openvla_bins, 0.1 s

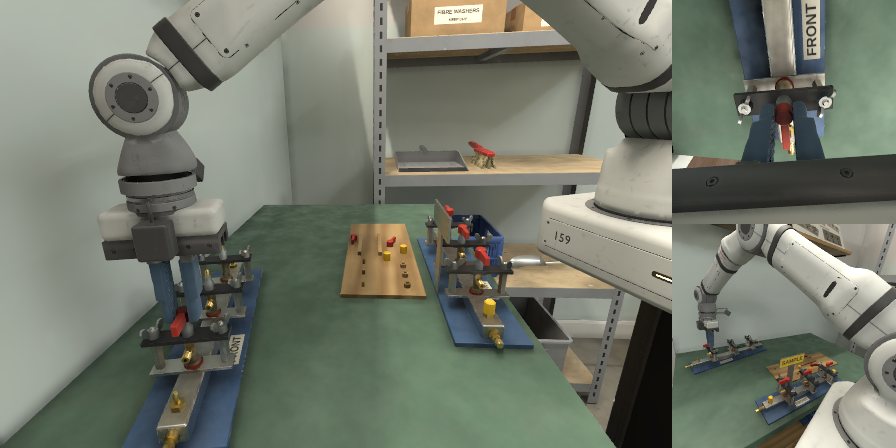R -173 96 397, 3 95 31, 99 -6 9, 15. Base. Camera 320, -3 -95 -31

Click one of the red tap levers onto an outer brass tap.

128 128 128 128 128 128 69 128 128 128
